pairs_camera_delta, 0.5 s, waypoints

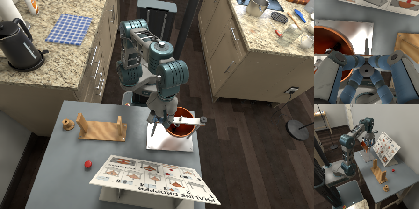R 5 49 677, -14 51 85, -73 -63 26, 20, tips 0 -18 158, 18 0 157, 0 21 157, -21 0 157. Base. Camera 846, 14 -51 -85

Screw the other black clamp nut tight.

position x=-2 y=-1 z=+0 rotation rx=+0.1 ry=+0.1 rz=+0.3 grip=+15 thumb thumb_x=+0 thumb_y=-9 thumb_z=+1 index index_x=+8 index_y=+0 index_z=+1 middle middle_x=+0 middle_y=+8 middle_z=+0 ring ring_x=-7 ring_y=+0 ring_z=+1 | base forward=+0 left=+0 turn_left=+0.0
